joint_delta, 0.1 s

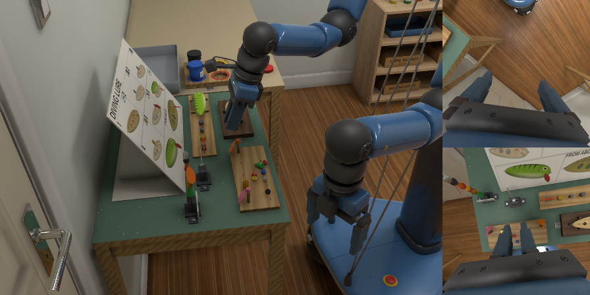R joints -29 24 87 -11 -95 -146, 583 15 180, 32 -4 -95, -13 -99 0, 20. L joints 22 13 97 0 -110 3, 478 376 132, 0 0 -100, -42 91 0, 94. Torso joints 742. Camera 814 897 814, -18 -77 -62, -96 26 -5

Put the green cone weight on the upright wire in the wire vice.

R497470498536480490500 L500500499500500500500
